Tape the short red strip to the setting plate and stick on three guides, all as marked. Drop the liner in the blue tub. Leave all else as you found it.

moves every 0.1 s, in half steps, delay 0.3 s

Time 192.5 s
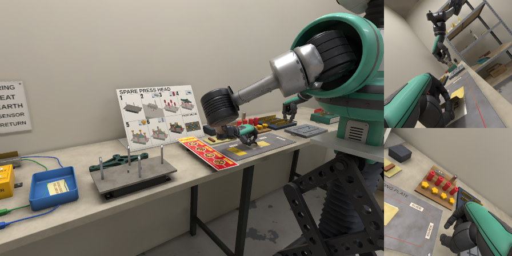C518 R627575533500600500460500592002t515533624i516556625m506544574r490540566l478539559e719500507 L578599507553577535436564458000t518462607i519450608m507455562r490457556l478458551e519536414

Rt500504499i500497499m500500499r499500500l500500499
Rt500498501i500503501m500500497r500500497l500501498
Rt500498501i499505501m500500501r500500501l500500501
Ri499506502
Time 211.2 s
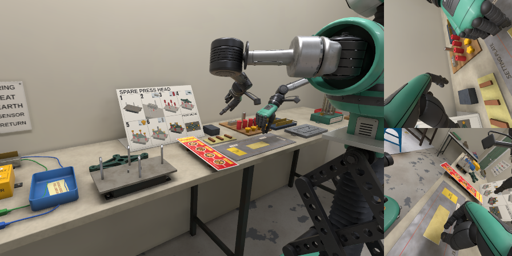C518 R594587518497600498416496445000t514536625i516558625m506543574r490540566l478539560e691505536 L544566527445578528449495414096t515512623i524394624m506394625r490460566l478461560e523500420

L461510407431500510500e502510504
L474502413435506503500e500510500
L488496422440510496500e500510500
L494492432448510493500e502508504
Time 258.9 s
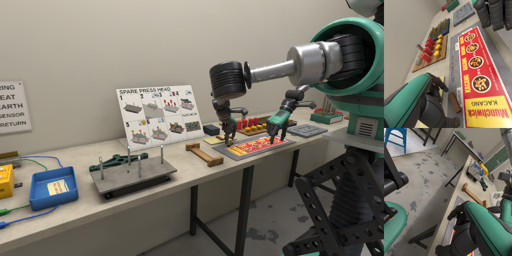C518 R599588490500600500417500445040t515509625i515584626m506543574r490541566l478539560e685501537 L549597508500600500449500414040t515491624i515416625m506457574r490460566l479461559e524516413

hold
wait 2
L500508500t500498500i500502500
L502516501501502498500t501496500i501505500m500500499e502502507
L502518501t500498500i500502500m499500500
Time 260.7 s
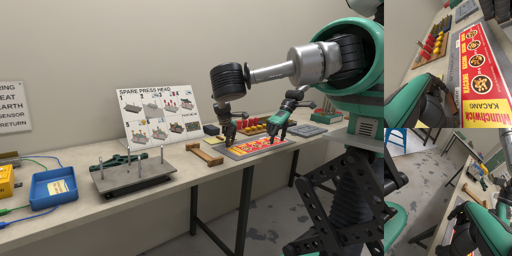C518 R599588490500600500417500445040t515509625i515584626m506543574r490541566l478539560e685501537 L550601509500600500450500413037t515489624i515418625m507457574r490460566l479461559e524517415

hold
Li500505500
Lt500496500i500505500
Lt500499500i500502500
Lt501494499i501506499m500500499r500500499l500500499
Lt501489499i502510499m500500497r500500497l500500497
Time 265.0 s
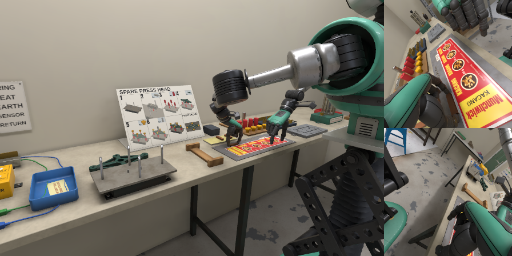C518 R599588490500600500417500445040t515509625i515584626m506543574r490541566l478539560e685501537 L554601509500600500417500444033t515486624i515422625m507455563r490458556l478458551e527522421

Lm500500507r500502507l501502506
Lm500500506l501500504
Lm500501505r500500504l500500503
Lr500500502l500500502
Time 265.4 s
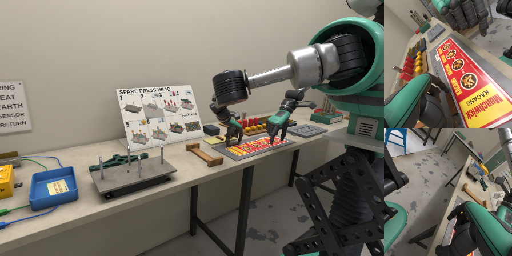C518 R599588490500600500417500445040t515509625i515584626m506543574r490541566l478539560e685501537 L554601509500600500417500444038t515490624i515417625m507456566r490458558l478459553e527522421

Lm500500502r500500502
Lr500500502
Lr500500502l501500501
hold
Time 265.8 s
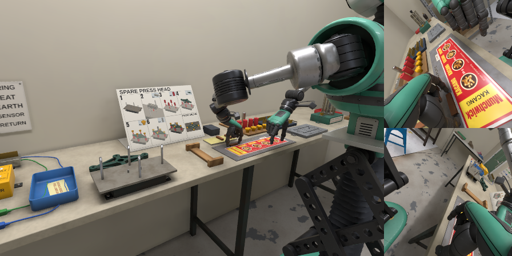C518 R599588490500600500417500445040t515509625i515584626m506543574r490541566l478539560e685501537 L554601509500600500417500444040t515491624i515416625m507457573r490459564l478460558e527522421

hold
L500484500l500501501
L498468499499502502500e493480499
L488468492e491478489
L477480483e491486482
L465494473e492494475
L461498472e492496475
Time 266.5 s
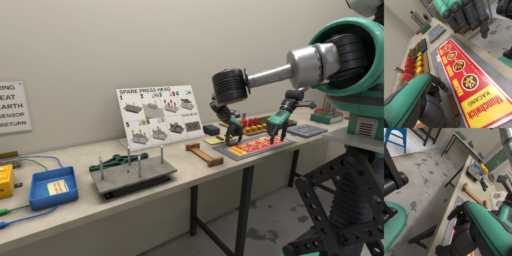C518 R599588490500600500417500445040t515509625i515584626m506543574r490541566l478539560e685501537 L554598509499600500416499445040t515491624i515416625m507456574r490459566l478461559e526519421

L471506481e497500485
L485512490
L497510497
L500506500
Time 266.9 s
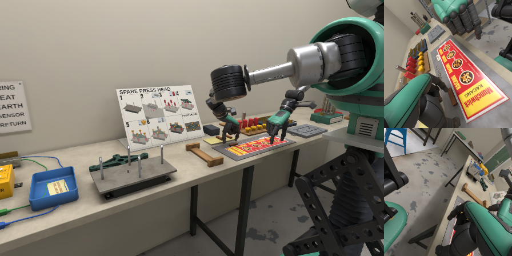C518 R599588490500600500417500445040t515509625i515584626m506543574r490541566l478539560e685501537 L547596504499600500416499445040t515491624i515416625m507456574r490459566l478461560e525519416

hold
hold
hold
L500500500
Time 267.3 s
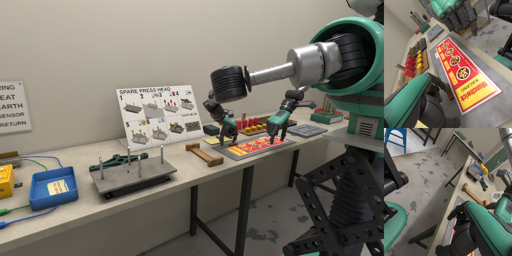C518 R599588490500600500416500445040t515509625i515584626m506543574r490541566l478539560e685500537 L546598503499600500416499445040t515491624i515416625m507456574r490459566l478461560e525519416

L499502502
L499504502
L500506500
hold
L500504500
L500504500
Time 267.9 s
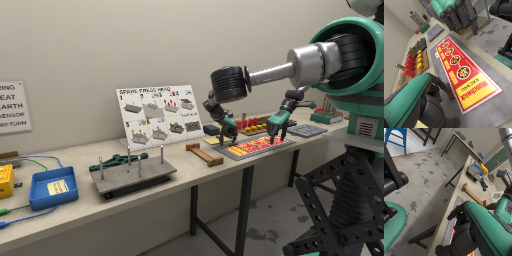C518 R599588490500600500417500445040t515509625i515584626m506543574r490541566l478539560e685500537 L546599504499600500416499445040t515491624i515416625m507456574r490459566l478461560e525520417

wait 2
L498506499i500499501
L498508499
hold
L501512498
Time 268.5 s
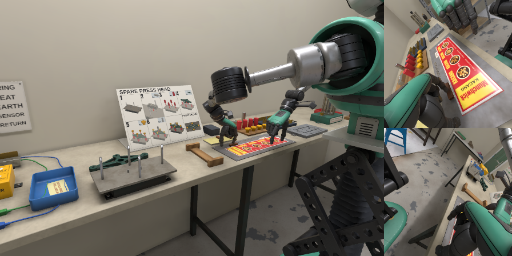C518 R599588490500600500417500445040t515509625i515584626m506543574r490541566l478539560e685500537 L546599504500600500416500445040t515491624i515416625m507456574r490459566l478461560e526520417

Li499498500
hold
L498512499
hold
Li499496500
hold
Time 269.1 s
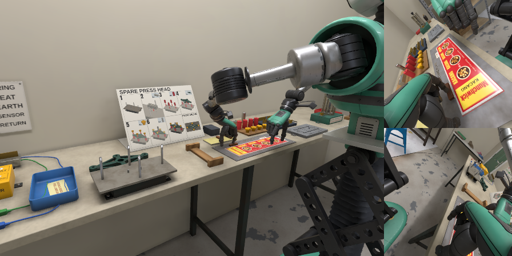C518 R599588490500600500417500445040t515509625i515584626m506543574r490541566l478539560e685500537 L546599504500600501416501445040t515491624i515417626m507456574r490459566l478461560e526520417

hold
L498508499
L500504500i499496500
L500502500
L500502500499500502500i500497500
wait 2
L501500498
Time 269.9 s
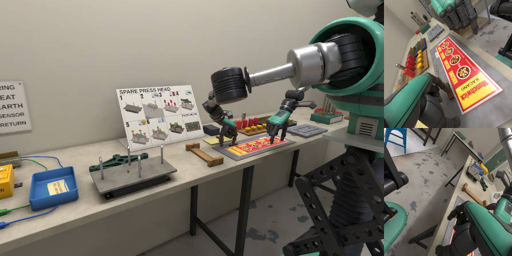C518 R599588490500600500417500445040t515509625i515584626m506543574r490541566l478539560e685500537 L545599504500600500416500445041t515491624i515414626m507456574r490459566l478461560e526520417

L501496498
L501490498i500500499
L500486500i500502500
hold
L500494500i500502500
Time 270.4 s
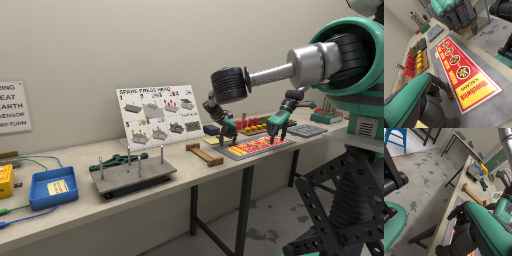C518 R599588490500600500417500445040t515509625i515584626m506543574r490541566l478539560e685500537 L546599503500600500416500445042t515491624i515413626m507456574r490459566l478461560e526520416

hold
hold
L500500500
L500480500
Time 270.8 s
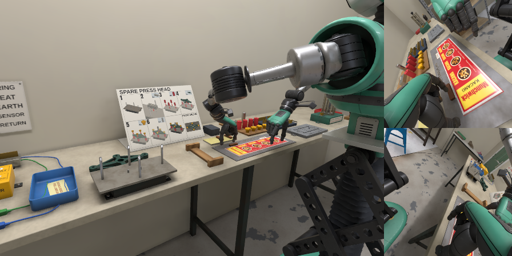C518 R599588490500600500417500445040t515509625i515584626m506543574r490541566l478539560e685500537 L546597504500600500416500445040t515491624i515416625m507456574r490459566l478461560e525519416

L500446500
L500424503500488500500e487464481
L499426507500468500500e486460473
L498438514500452500500e488462474
L495446525500444500500
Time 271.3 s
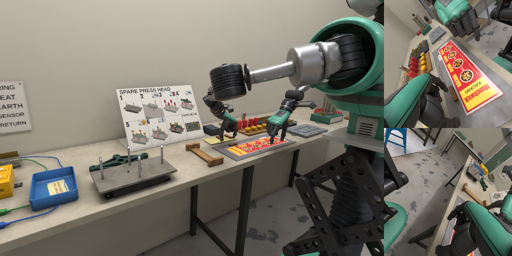C518 R599588490500600500417500445040t515509625i515584626m506543574r490541566l478539560e685500537 L546588504500600500418500443040t515491624i515416625m507456574r490459566l478461560e524515414

L493456533501438498500
L491464542501434498500
L491476548500432500500
L489488553500430500500
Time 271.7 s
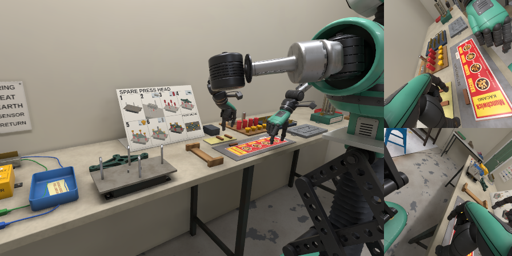C518 R599588490500600500417500445040t515509625i515584626m506543574r490541566l478539560e685501537 L545578507499600500439499421040t515491624i515416625m507456574r490459566l478461560e522510410

L490504555501430498500
L489518553503430500500
L490534546502430501500
L491546539502432501500
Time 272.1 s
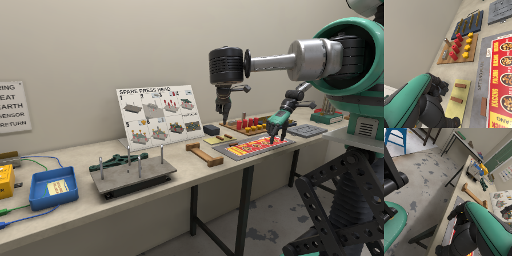C518 R599588490500600500417500445040t515509625i515584626m506543574r490541566l478539560e685501537 L542575518500600500488500401040t515491624i515416625m507456574r490459566l478461560e522506415

L494556532502438501500e520532551
L498564521500442500500e524538549
L498552512500456500500e520530535
L499530504500476500500
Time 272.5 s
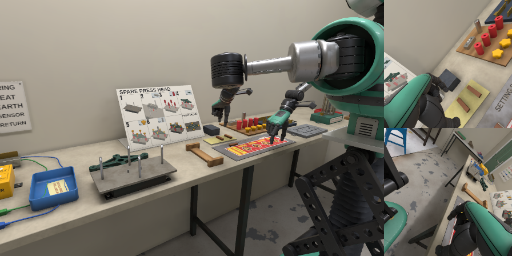C518 R599588490500600500417500445040t515509625i515584626m506543574r490541566l478539560e685501537 L541583527500600500532500405040t515491624i515416625m507456574r490459566l478461560e525511425

hold
hold
hold
hold
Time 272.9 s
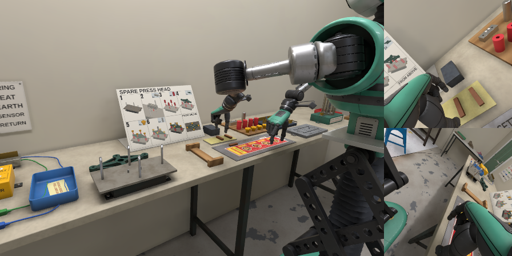C518 R599588490500600500417500445040t515509625i515584626m506543574r490541566l478539560e685500537 L540590528500600500551500414040t515491624i515416625m507456574r490459566l478461560e528515430

hold
L497524497500498500500
L493546496500496500500
L495552496
L498538499
L500528500
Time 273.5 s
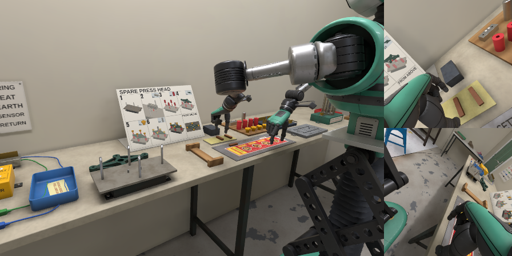C518 R599588490500600500417500445040t515509625i515584626m506543574r490541566l478539560e685500537 L540593528500600500551500414040t515491624i515416625m507456574r490459566l478461560e529518430

L500522500
L500512500
hold
hold
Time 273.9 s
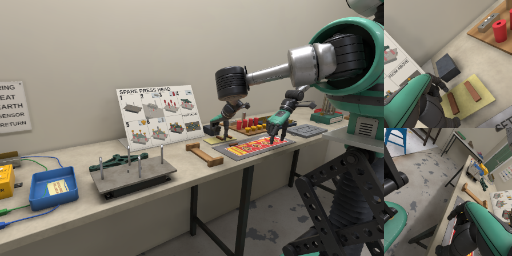C518 R599588490500600500417500445040t515509625i515584626m506543574r490541566l478539560e685500537 L540600528500600500552500415040t515491624i515416625m507456574r490459566l478461560e530520430

hold
L498498499
Li501500501
L500498500
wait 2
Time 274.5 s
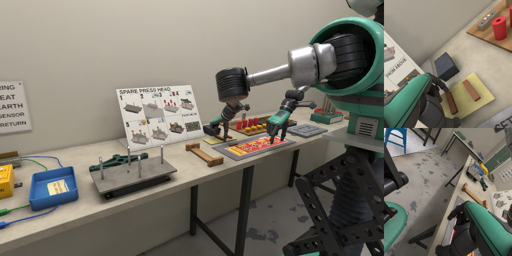C518 R599588490500600500417500445040t515509625i515584626m506543574r490541566l478539560e685500537 L539601528500600500552500415040t515491624i515416625m507456574r490459566l478461560e530521431

Lt500498500i500499499
Lt500494500i500504499m500500499r500500499l501500499
Lt500489500i500509500m500500497r500500497l501500497
Lt501486499i501513499
Lt501488499m500500497r500500497
Li501512499m500500497r500500497l501500497
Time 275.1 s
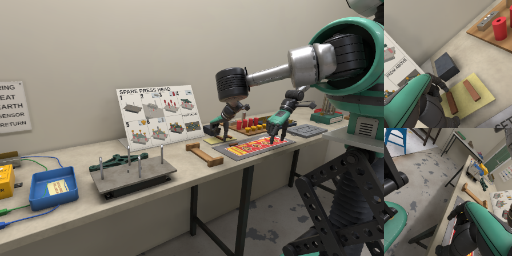C518 R599588490500600500417500445040t515509625i515584626m506543574r490541566l478539560e685500537 L539601528500600500552500415036t515487624i515417625m507456573r490459565l479461559e530521431

Lm500500497
Lm500500497r500500497
Lm500500497r500499497l500500498
hold
Lm500500497r500499497l500499498
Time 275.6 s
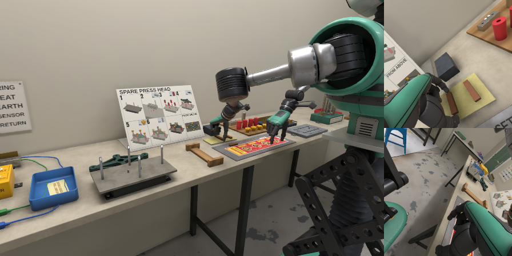C518 R599588490500600500417500445040t515509625i515584626m506543574r490541566l478539560e685500537 L539601528500600500552500415035t515487624i516417625m507456569r490460561l479461555e530521431

hold
hold
Lm500499498r500499498l500499499
hold
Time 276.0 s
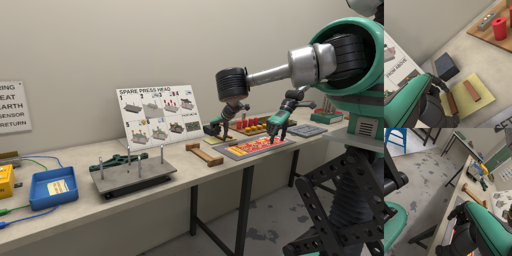C518 R599588490500600500417500445040t515509625i515584626m506543574r490541566l478539560e685500537 L539601528500600500552500415036t515487624i516417625m507456565r490459558l479460553e530521431

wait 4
Lt501489499i500511499m500500501r499499500l500499500
Lt501495500i500506500m500501505r500501504l500500503
L500498500t500501500i499501500m500501509r500502508l501502507
Lt501503500i500499500m500499508l500501505
Lt500503500m500500506r500501503l500501503
